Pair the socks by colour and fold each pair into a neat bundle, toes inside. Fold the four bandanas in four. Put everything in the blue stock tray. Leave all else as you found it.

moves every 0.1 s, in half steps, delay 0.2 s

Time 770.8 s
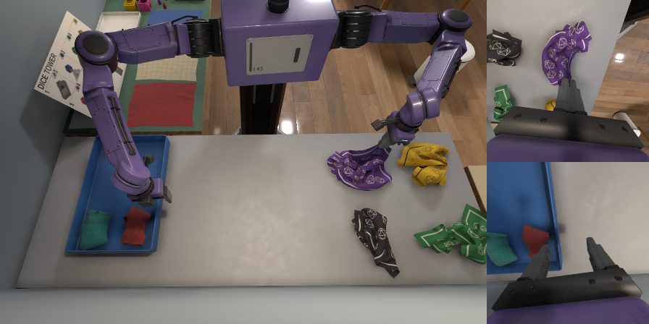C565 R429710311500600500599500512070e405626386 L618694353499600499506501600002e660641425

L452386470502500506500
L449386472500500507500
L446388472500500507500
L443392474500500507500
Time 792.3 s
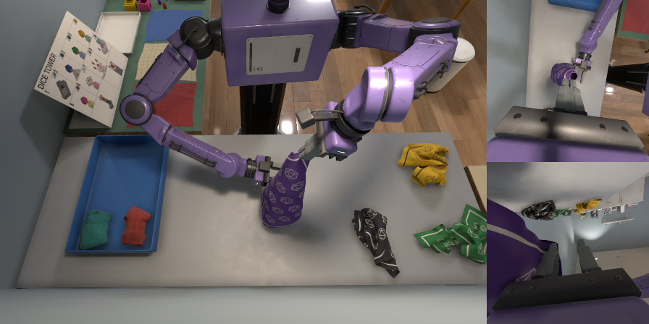C565 R543711332598518488512500599038e419668370 L535632313466594501505501600002e606608372

R529500499
R526500499
R522500500
R514500500
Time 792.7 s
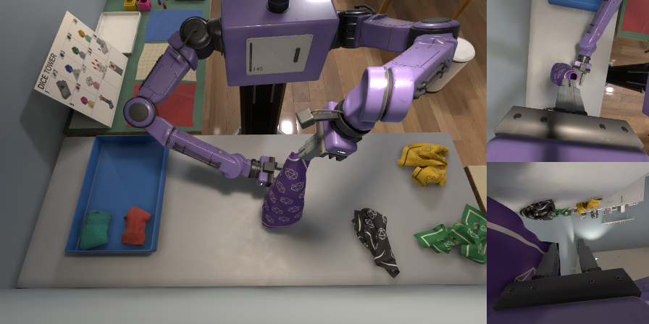C565 R547712332598518488512500599038e422669369 L535632313466594501505501600002e606608372

hold
hold
hold
hold
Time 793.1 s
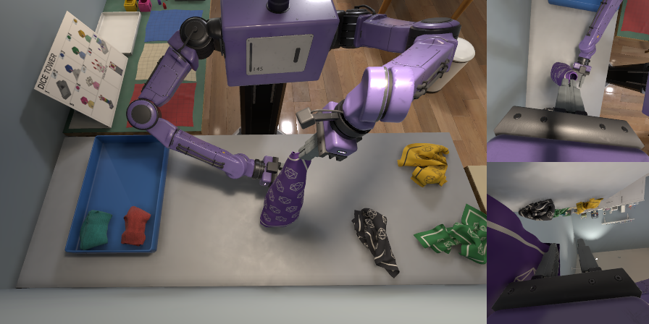C565 R549712332598518488512500599038e423670368 L535632313466594501505501600002e606608372

hold
hold
hold
hold
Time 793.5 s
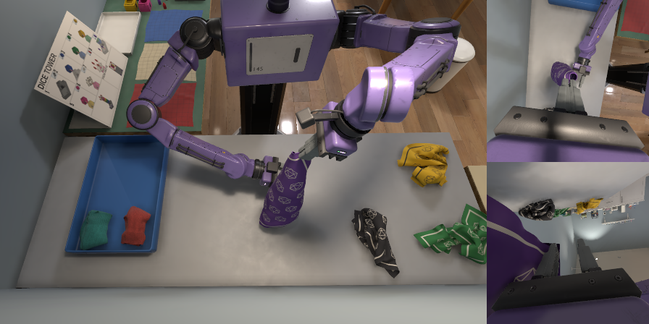C565 R549712332598518488512500599038e423670368 L535632313466594501505501600002e606608372

hold
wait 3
R499500496500502500500
R498500490500506500503
R497502482500512500503
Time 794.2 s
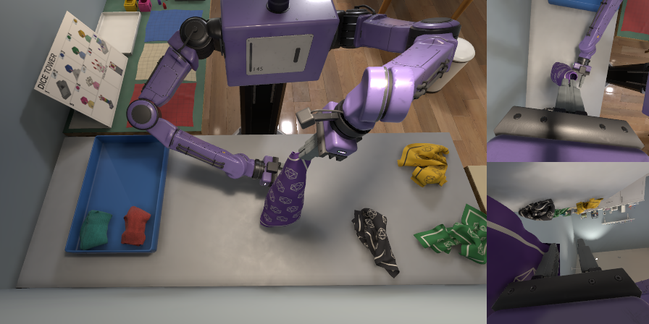C565 R549712332598518488512500599038e423670368 L535632313466594501505501600002e607608372

R497502478500516500500
R495502482500518500500
R492502488500518500500
R489502495500516500500
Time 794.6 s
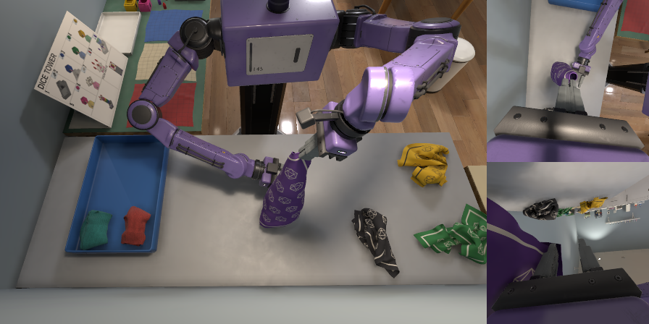C565 R549712329597518482518500598041e423673370 L535632313466594501505501600002e607608372

R487500499500516500500
R481498501499514498500
R478498503499514498500
R475500503500512500500
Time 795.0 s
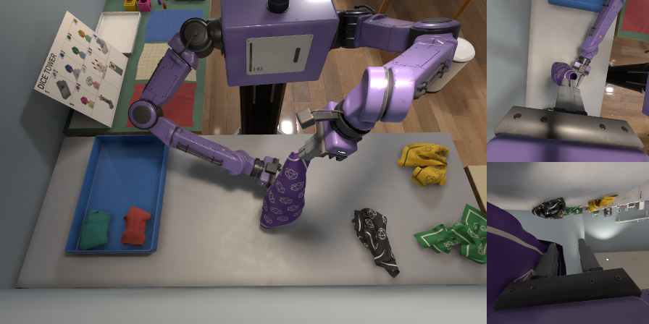C565 R547712328595518473527500596041e421679375 L535632313466594501505501600002e607608372

R475500503500510500500
R478500503500508500500
R481500504
hold
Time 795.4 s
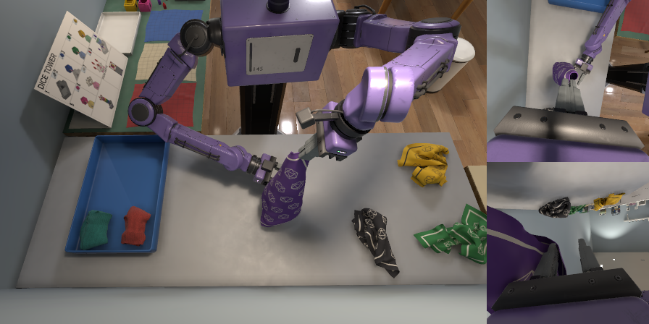C565 R543712328593518467533500594041e418682381 L535632313466594501505501600002e607608372

hold
hold
hold
hold
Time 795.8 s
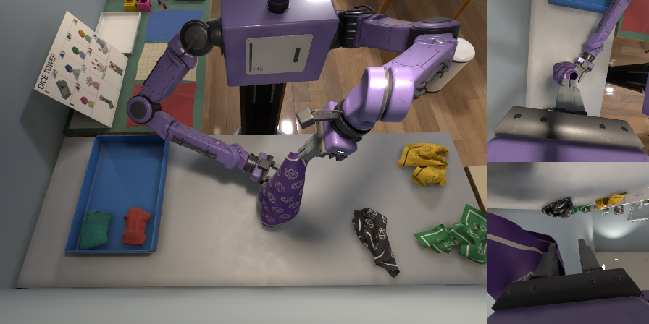C565 R541712329592518466535500594041e417682382 L535632313466594501505501600002e607608372

hold
R500500500
hold
hold
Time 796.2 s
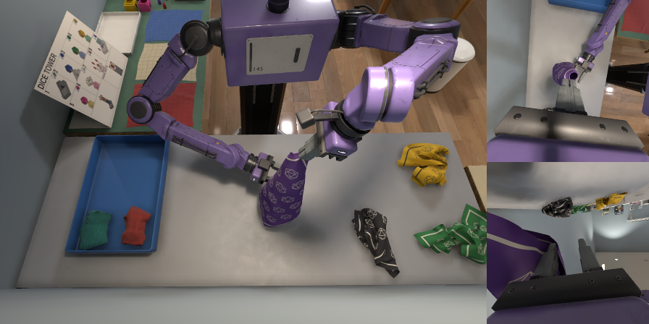C565 R541712329592517466535500594041e417682382 L535632313466594501505501600002e606608372

hold
hold
hold
hold
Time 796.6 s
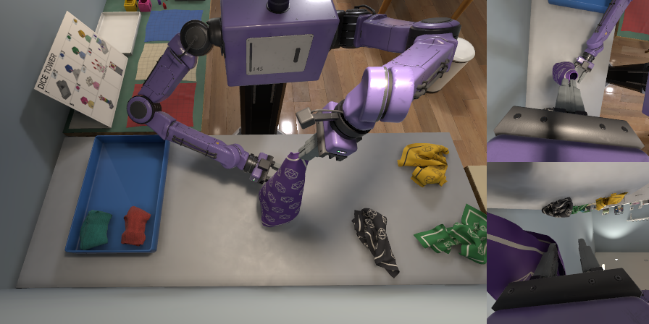C565 R541712329592517466535500594041e417682382 L535632313466594501505501600002e606608372

hold
hold
hold
hold
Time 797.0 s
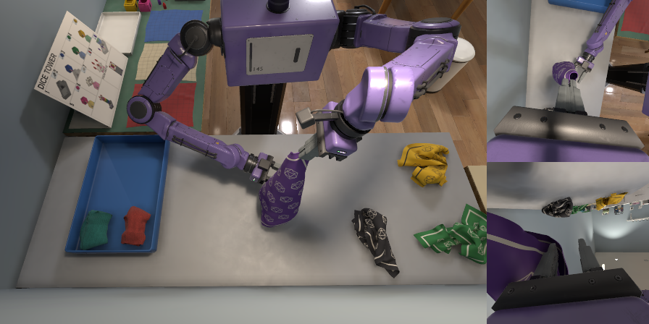C565 R541712329592517466535500594041e417682382 L535632313466594501505501600002e606608372

hold
hold
hold
hold
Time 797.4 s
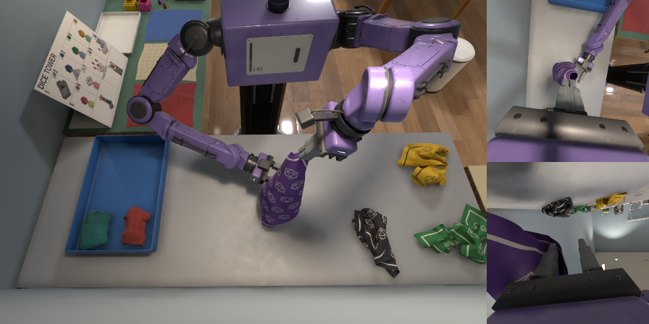C565 R541712329592517466535500594041e417682382 L535632313466594501505501600002e606608372

hold
hold
R498500497500500500489
R497500492500500500479
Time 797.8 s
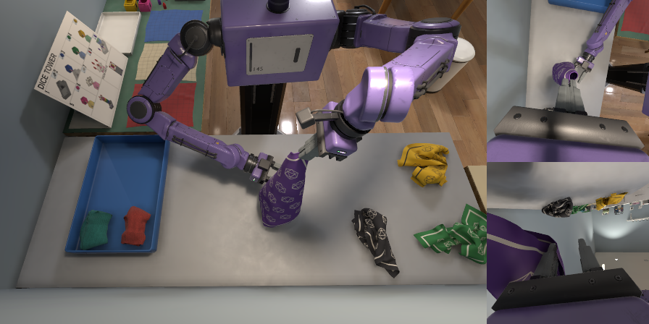C565 R541712329592517466535500594041e417682382 L535632313466594501505501600002e606608372

R495500489
R495500486500502500490
R495500486
R496500488500500500490
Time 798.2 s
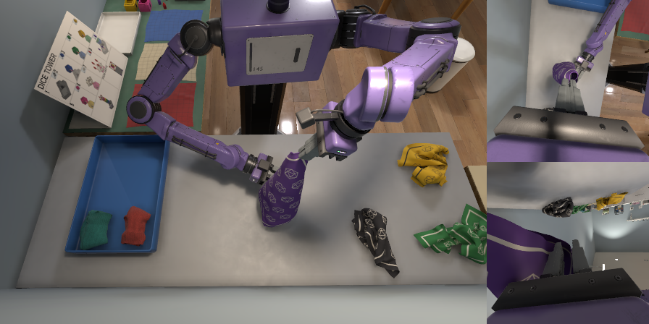C565 R540712328592517466535500594009e417681382 L535632313466594501505501600002e606608372

R495500489
R495500489
hold
hold
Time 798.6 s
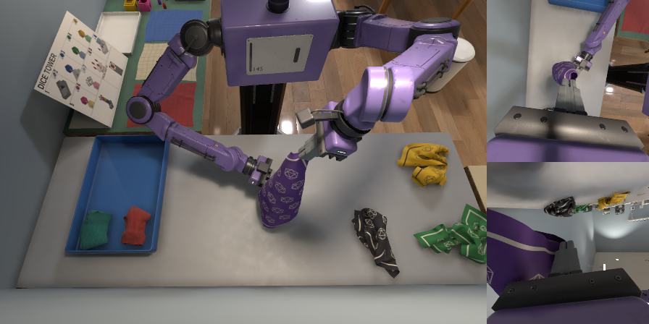C565 R540712326592517465535500594002e417680381 L535632313466594501505501600002e606608372

hold
R500500500
hold
hold
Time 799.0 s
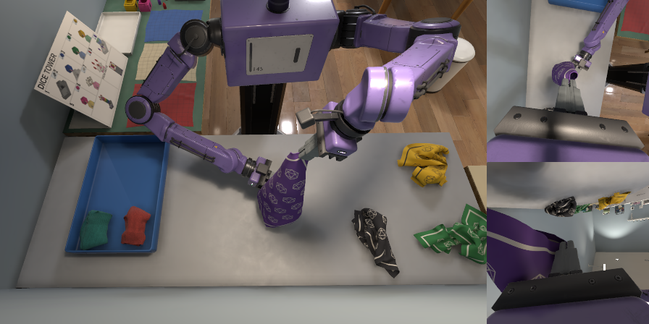C565 R539712325592517465535500594002e417680380 L535632313466594501505501600002e606608372

hold
hold
hold
hold
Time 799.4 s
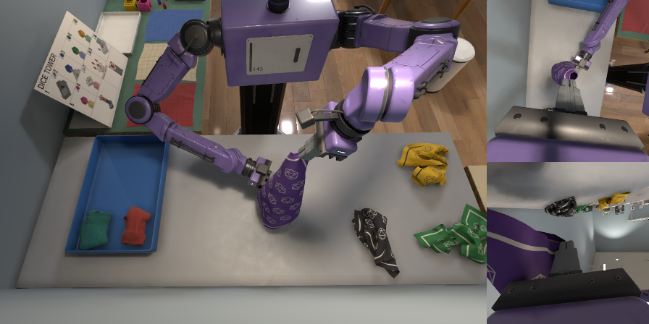C565 R539712325592517465535500594002e417680380 L535632313466594501505501600002e606608372

hold
hold
hold
hold
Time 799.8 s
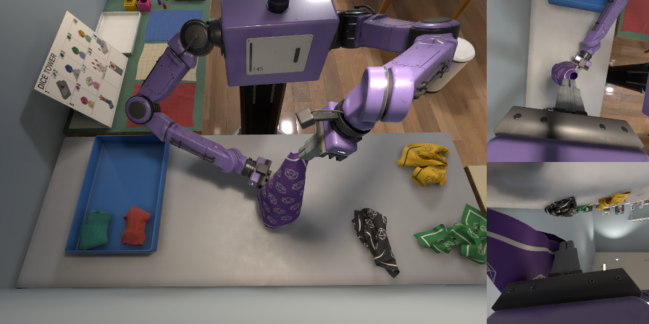C565 R539712325592517465535500594002e417680380 L535632313466594501505501600002e606608372

hold
hold
hold
hold
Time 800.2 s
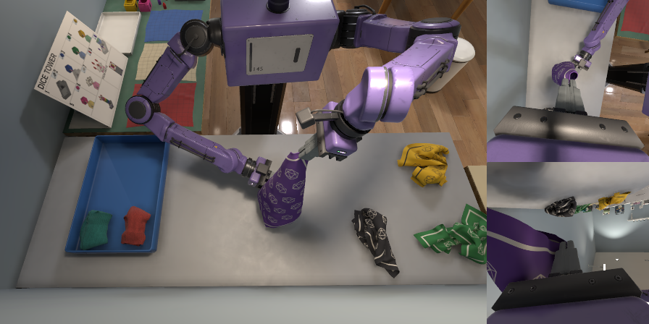C565 R539712325592517465535500594002e417680380 L535632313466594501505501600002e606608372

hold
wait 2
Re500508507
hold
hold
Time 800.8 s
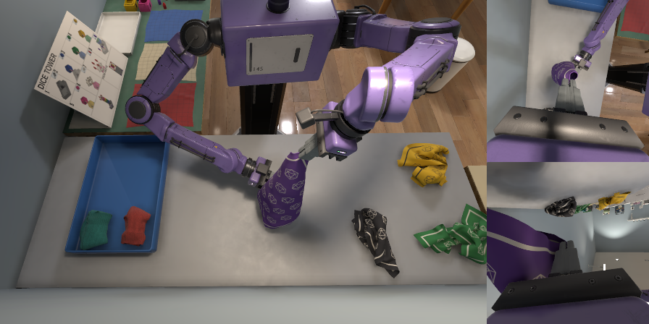C565 R539712325592517465535500594002e417680381 L535632313466594501505501600002e606608372

Re501510509
R493498505501500502500 L504500502503496501500
R485496510502498503500 L507500503504488499500
R474494518505494507500 L512502506509478499500
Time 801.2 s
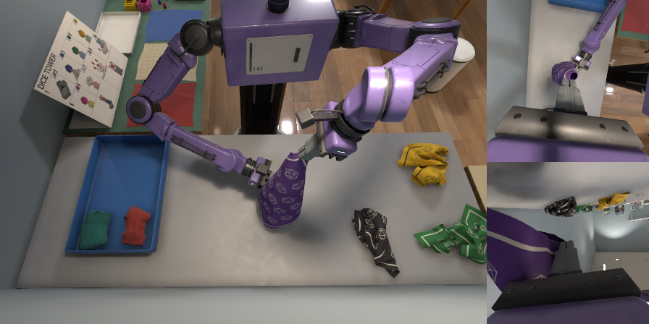C565 R539712325592517465535500594002e417681382 L535632313466594501505501600002e607608372

R465492524506492508500 L516502509512472499500
R461488527507490510500 L518502512513466501500
R456488528506490513500 L521502512514462500500
R454484529506490513500 L521504512514460500500
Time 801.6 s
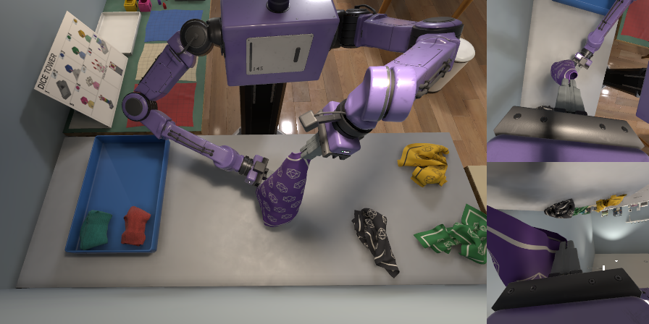C565 R535711327592521468533499595002e412674382 L536632314466594502493496600002e609608372

R454484529506490513500 L521504512516460499500
R454482529506490513500 L519504514514460500500
R453482527506488515500 L520504515514460500500
R455482526506490515500 L520504515514458500500
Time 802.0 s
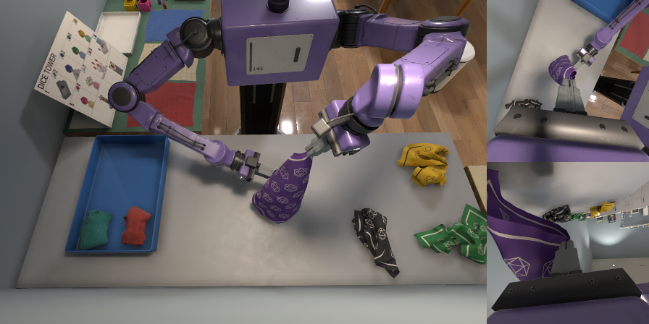C565 R528709332592529474528498596002e406662383 L540633316466594502471488595002e613608374

R457480525506490515500 L520506515516460499500
R458480524505492514500 L519506516516460499500
R460478523503492515500 L517506515516460499500
R460478523503492515500 L516506516514460500500
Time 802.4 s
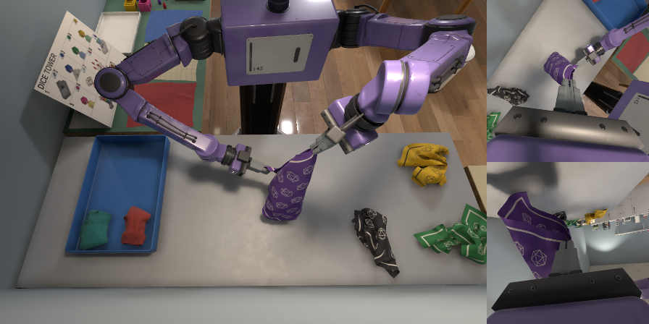C565 R520706337591537480523497597002e403650385 L543633319466594501451481585002e617609375

R460478520501492516500 L519506516514458500500
R459476518503492518500e482462537 L517508517514460500500
R459474518503492518500e485468537 L518508519514460500500
R458472520502494520500e484472543 L517508517516460501500
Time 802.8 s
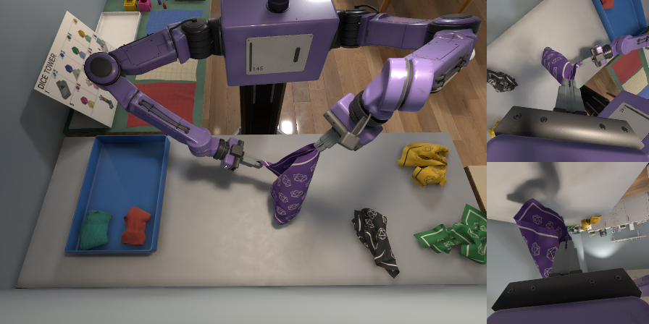C565 R514702340588544483520497598002e400642390 L546635321465594501433474569002e622609377

R458470520502494520500e483482546 L515508519516460501500e527512508
R458468520502494520500 L515510519516460501500
R458468520502492520500 L516510520516460501500
R458466517500492522500 L516510520516460501500
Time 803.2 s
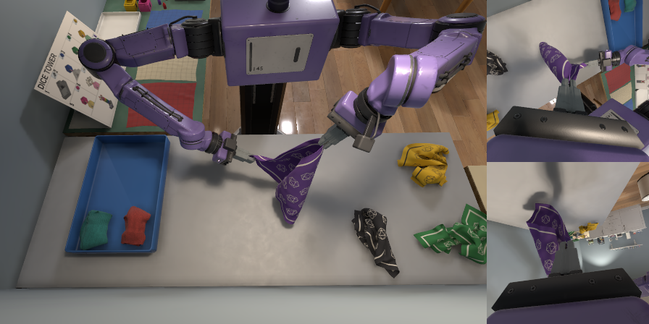C565 R507697343583554487517498599002e397639398 L548636324465594501419469550002e626611379

R458466517502492523500 L516510520518460502500
R460464516502494523500 L516510520518460502500
R461464515502494523500 L514510520517460503500
R463464513502496523500 L514510520517460503500
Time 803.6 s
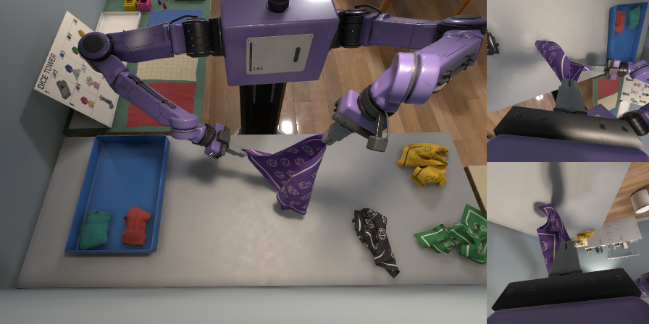C565 R500692346577563490513499599002e394642405 L551638327463593502411464527002e630613381

R465464512502494523500 L514510520517460503500
R469464512502496523500 L515512521517460503500
R474462511502494520500 L512512521517460503500
R475462510502496520500 L512510521518460502500
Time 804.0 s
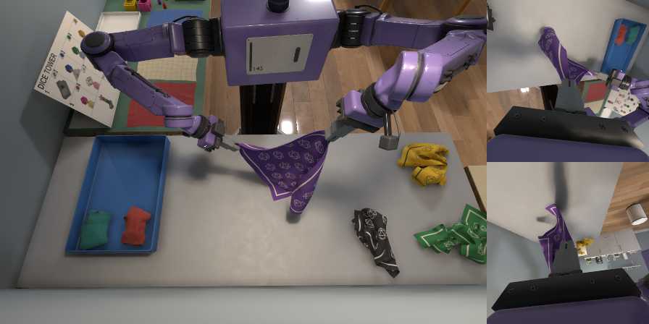C565 R494686348569572492511500599002e394644409 L553639331461592502408461503002e634615384

R480462509502496520500 L511510519518460502500
R481464508502496520500 L511510519518460502500
R485466506500496522500 L511510519518460502500
R487466506502496520500 L511508519518462502500
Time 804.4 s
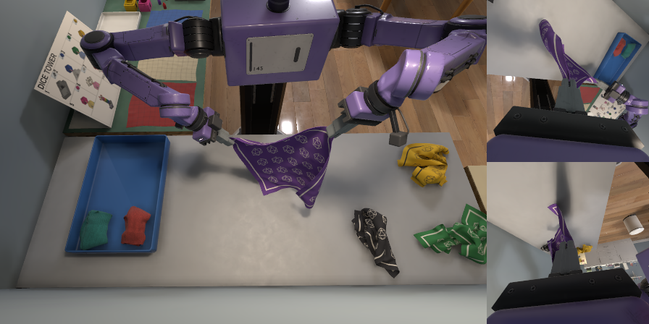C565 R490680350560580494509500600002e394642408 L555641334460592502410461478002e638617386

R489464505501498519500 L511508519518462502500
R489464505501498519500 L508508519518462502500
R489464505501498519500 L508510519518460502500
R490466507501498519500 L508510519518460502500
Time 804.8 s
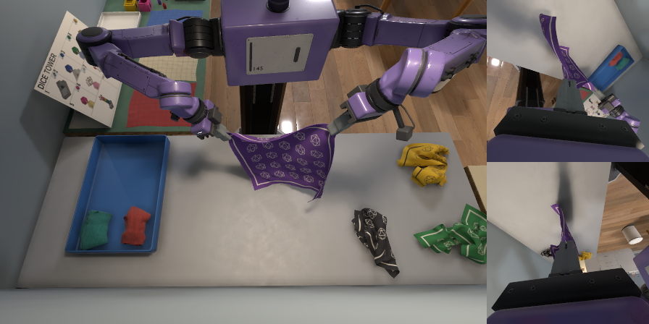C565 R488674351551586496508500600002e395636405 L557643337458591502418464455002e641618389

R492466506501498519500 L508510519518460502500
R492466506501498519500 L508508519519462504500
R491464504501498519500e515464483 L508508519519462504500
R491464504503498518500e515466483 L508508519519462504500
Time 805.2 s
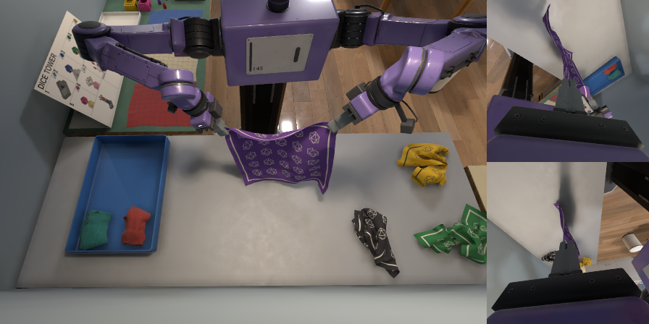C565 R486669352542591496507501600002e397629403 L558644340457590502431468435002e643620391

R492464503503498518500e516466481 L508510519519462504500
R493466505503498518500e517462483 L508510519521462502500
R495466503501498519500e520460484 L507510517521462502500
R495464503501498519500e521460485 L507508517521462502500
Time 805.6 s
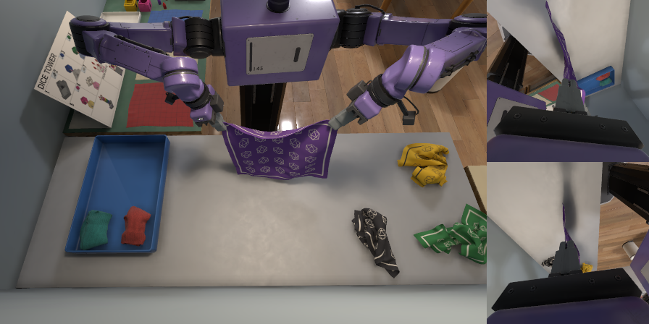C565 R485663352532595498506500600002e399623400 L559646343454589502448475418002e646621394

R494464502501498519500 L505508518519462504500
R494464502501500519500 L505508518521462502500
R497464502501500519500 L505508518521462502500
R498466501500500517500 L505508518521464502500
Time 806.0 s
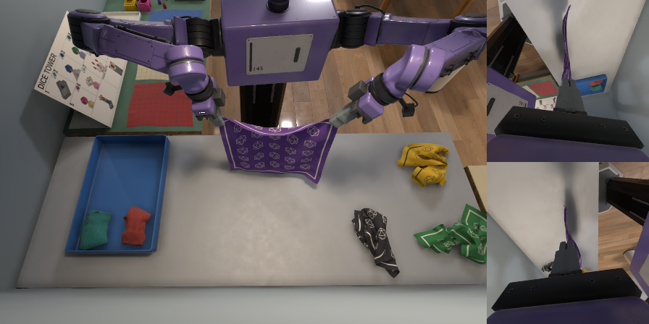C565 R484657353522598499505500600002e403616398 L560647346453588502467485407002e648623397

R498468501501500516500e523466487 L506508515519466504500
R500474500502500513500e517478486 L505506514517472503500
R500478500502500510500e514486485 L502506510513478501500
hold
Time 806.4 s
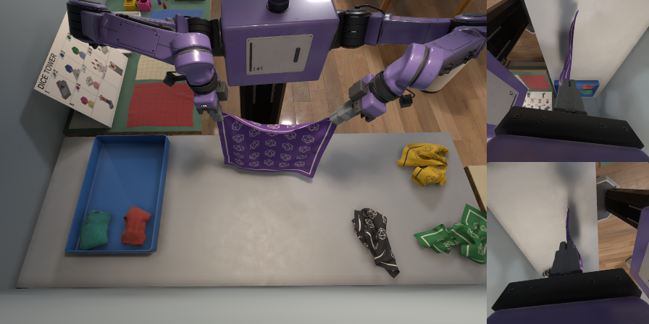C565 R484652353512599499505500600002e407610396 L561649349451587502487495401002e650624399

R500494500499498503500 L499502503503494501500
hold
hold
hold
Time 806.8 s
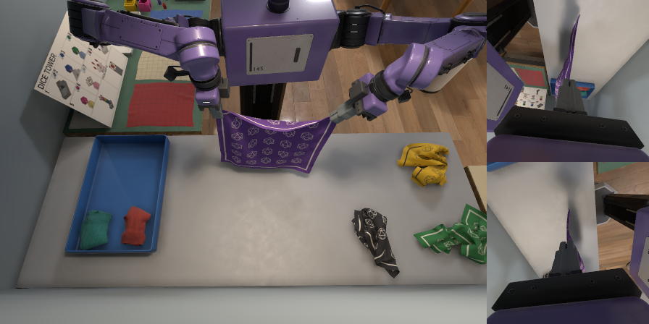C565 R484649353509600500505500600002e408609395 L562649349450587502494500400002e651625400

hold
hold
hold
hold
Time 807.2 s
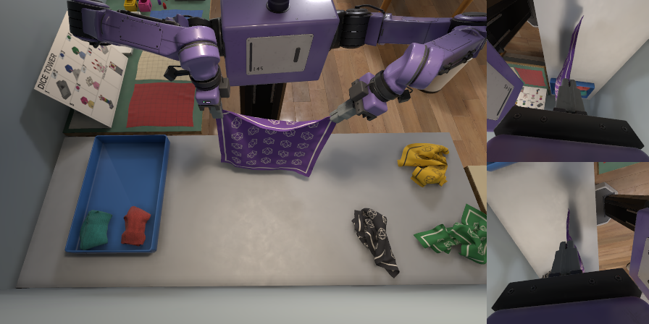C565 R484650353508600499504500600002e408609395 L562649349450586502494499400002e651625400

hold
hold
hold
hold
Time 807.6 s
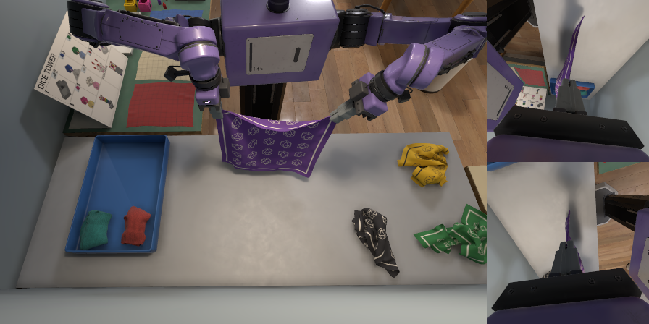C565 R484650353508600499504500600002e408609395 L562649349450587502494499400002e651625400

hold
hold
hold
hold
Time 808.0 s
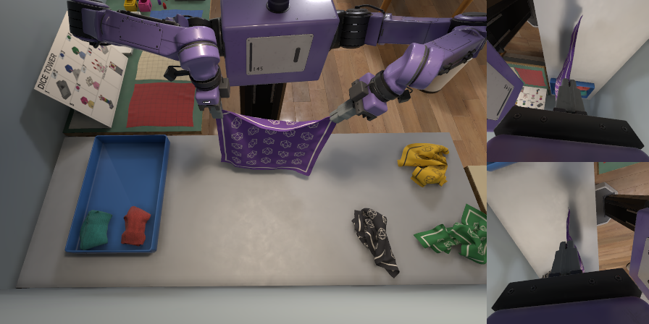C565 R484650353508600499504500600002e408609395 L562649349450587502494499400002e651625400

hold
R499510498 L499510498
R497524495 L499524496501500497500
R495540489 L500542490
R496552483 L500552483499500496500
R496560476 L500560476499498496500
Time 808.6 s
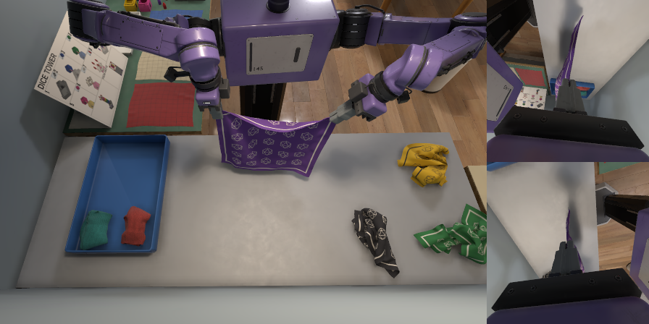C565 R483652353508600500504500600002e407611395 L562652349450587502494500400002e651626400

R496564473 L499564471499498496500
R496562466 L499562467499498496500
R495558462 L500558461499500496500
R498554455 L498554455499500496500
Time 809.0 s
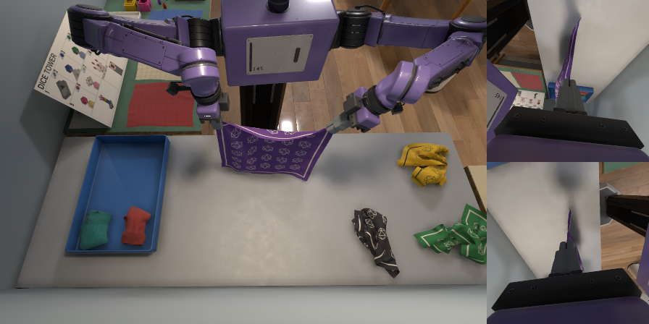C565 R483661349508600500504500600002e407614392 L561661345452588502495500400002e650628397

R497552451 L498552448499500496500
R497548443e513514466 L496548442499500496500
R497546436e514516464 L498546438499500496500
R498544433 L496544435499500496500
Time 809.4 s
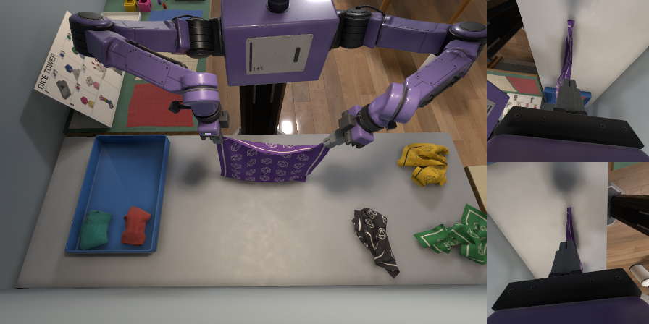C565 R482670342508600500504500600002e408616388 L561670338455589502494500400002e647629392

R497544432 L498544433498498494500
R497542432 L497544432
R497542432 L498542433498498494500e465514456
R498542433 L498542433
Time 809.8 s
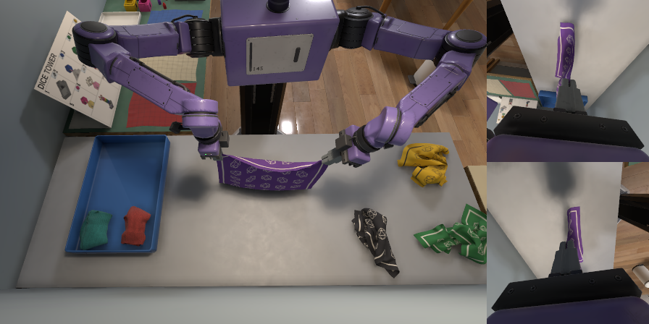C565 R482678331508600500504500600002e411618381 L561678327457590503494500400002e642630385

R497544436 L497544436499500496500
R497544436 L497546436498500497500
R498544438 L497546439498500497500
R498544438 L497544439499500496500
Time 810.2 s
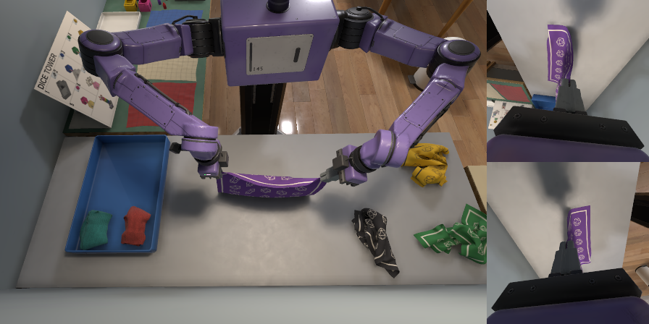C565 R481685320508600500504500600002e415619376 L560685316459591502495500400002e636632378

R498544438e527522465 L497544439499500496500
R498544438e527526465 L497544439499500496500
R498544438 L497546439498498494500
R497544439 L497546439
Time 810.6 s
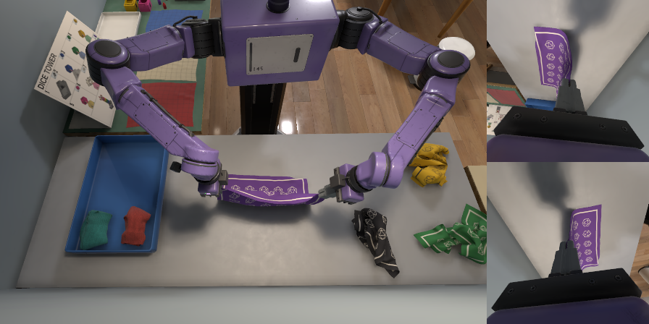C565 R481692310508600500504500600002e420623369 L559692306461592503494500400002e629635372

R497544439 L497544439
R498542441 L496542442498500497500
R498538445 L497538446499500496500
R500532454 L498534455
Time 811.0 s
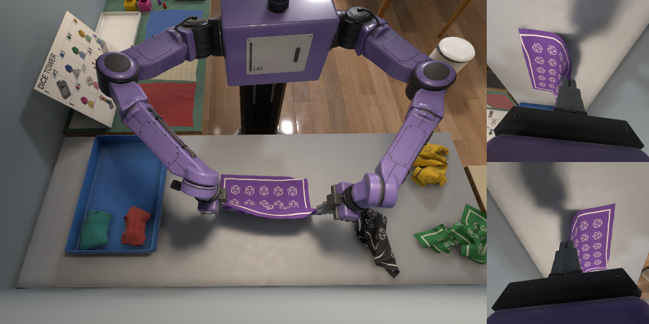C565 R480700300508600500504500600002e425627364 L559699296463593502495500400002e620639366

R499524464 L499526464
R500514478 L500516478
hold
R501500497
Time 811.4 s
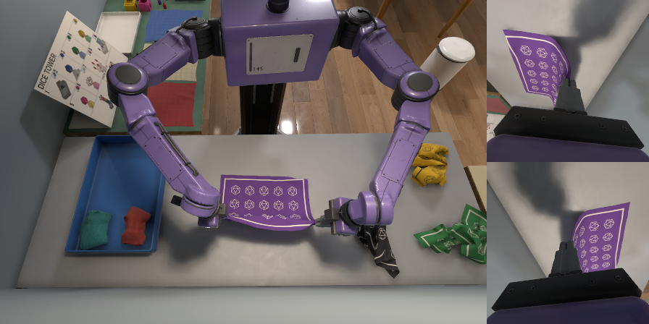C565 R480705293508600500504500600002e430630360 L558705289465594502494500400002e612642363

L500498500499500498500
hold
hold
hold
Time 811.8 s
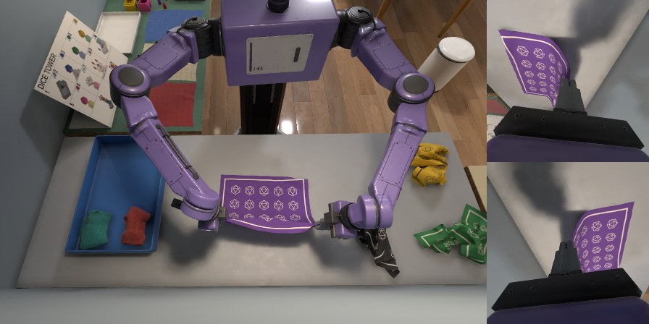C565 R480706292508600499504500600002e430630360 L559705288466594502495500400002e612642363

hold
R501500502 L499500503
R500500510 L501500512498500501500
R500500522497500499500 L502500523497502499500
